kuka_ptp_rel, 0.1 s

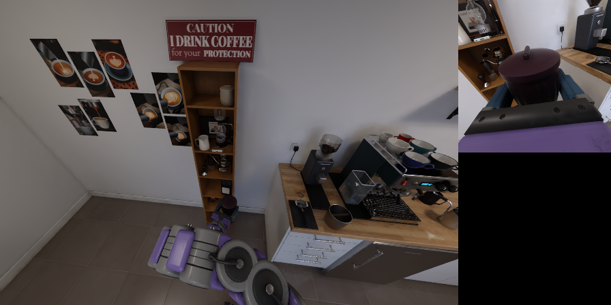R joints -40 24 -23 29 -81 23 11, 535 198 207, 94 -33 -12, -33 -94 0, 82. Torso joints 331. Base. Head 6 39. Camera 60 155 981, 77 8 -63, 10 -99 0

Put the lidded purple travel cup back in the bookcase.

PTP_REL {A1 -0.13, A2 -0.02, A3 -0.03, A4 0.06, A5 0.10, A6 -0.03, A7 0.21}
GRIP(56.0)
SET_base({forward 21.1, left 20.6, turn_left 0.08})
